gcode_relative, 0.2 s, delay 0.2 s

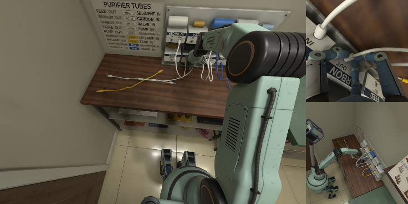R 674 9 50, 42 -1 -91, -30 94 -15, 9, tips 0 -27 133, 5 -2 133, -5 -3 133. Base. Head 6 60. Camera 44 216 566, 49 5 -87, 10 -100 0

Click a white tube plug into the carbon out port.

G91 G1 X0.0 Y0.0 Z0.0 A0.0 B0.0 C0.0 S7.7
M100 (thumb) 0.0 -11.1 14.9
M100 (index) 16.7 9.5 25.8
M100 (middle) -30.2 12.4 31.0
